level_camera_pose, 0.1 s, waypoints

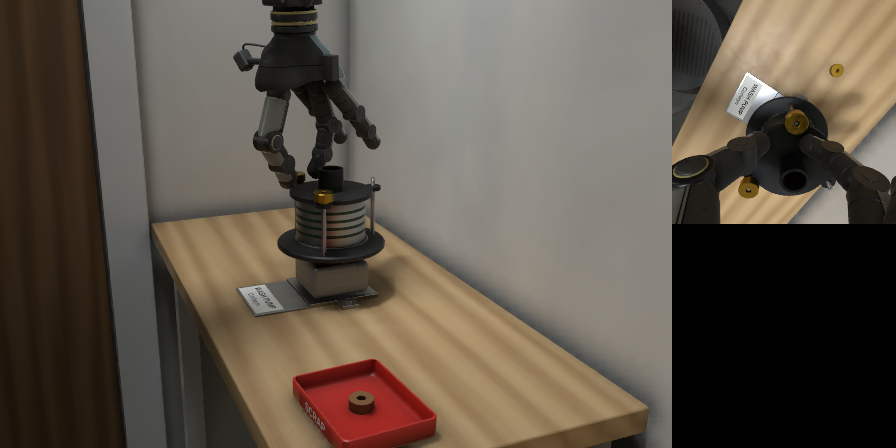R -47 235 983, 3 100 4, 62 -5 79, 32, tips 0 -28 175, 30 125 157, 0 27 178, -30 125 157. Camera 409, 0 31 95, 100 0 0
R488559496503600504562495579032t500500500i500500500m500500500r500500500

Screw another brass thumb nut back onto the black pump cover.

R487559508503600502562496579030m500498500
